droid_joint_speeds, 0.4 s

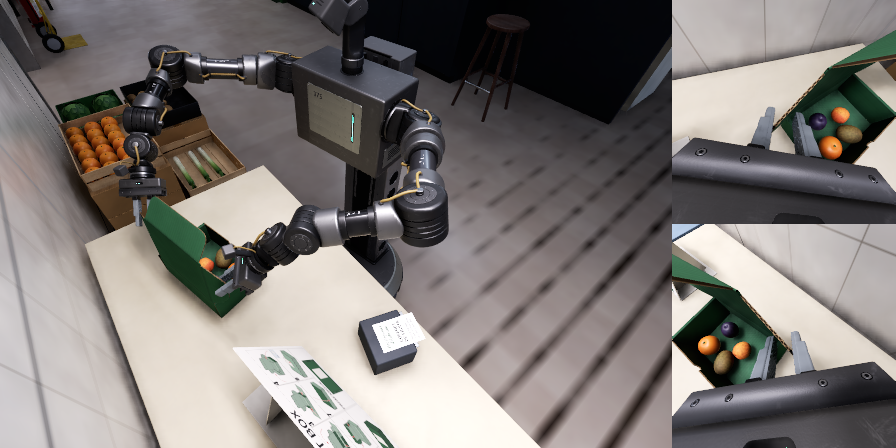R joints 103 42 -113 89 -25 6 -85, 710 -204 181, 53 55 -64, 73 -68 3, 21. L joints 103 35 -111 96 -29 -9 -73, 694 131 183, 59 -49 -64, -67 -74 -4, 26. Torso joints 695. Base. Camera 849 628 921, -50 -43 -75, -66 75 1

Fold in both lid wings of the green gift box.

[-0.01, 0.12, 0.01, 0.29, 0.05, -0.26, -0.02, 1.00, -0.02, 0.05, 0.01, 0.25, 0.02, -0.26, 0.01, 1.00, 0.000, 0.000, 0.000, 0.000]
